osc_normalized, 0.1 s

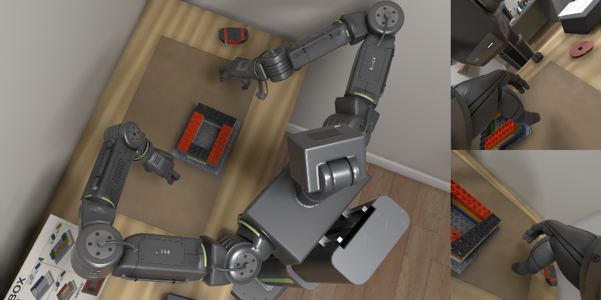R 406 -187 138, 0 1 -100, 95 32 0, 51, tips 13 7 104, 20 71 105, 5 72 105, -8 33 56, -18 33 50. L 366 163 139, 0 0 -100, 95 32 0, 51, tips 13 -7 104, 20 -71 106, 5 -71 105, -8 -34 55, -18 -33 50. Base. Camera 137 322 1346, 12 -27 -96, -73 -67 10

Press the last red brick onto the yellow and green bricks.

[0.000, 0.000, 0.000, 0.000, 0.000, 0.000, -0.27, 0.000, 0.000, 0.000, 0.000, 0.000, 0.000, 0.000, 0.000, 0.000, 0.000, 0.000, 0.000, 0.000, 0.000, 0.000, 0.000, 0.000, 0.000, 0.000, 0.000, 0.000, -0.27, 0.000, 0.000, 0.000, 0.000, 0.000, 0.000, 0.000, 0.000, 0.000, 0.000, 0.000, 0.000, 0.000, 0.000, 0.000, 0.000, 0.000, 0.000]
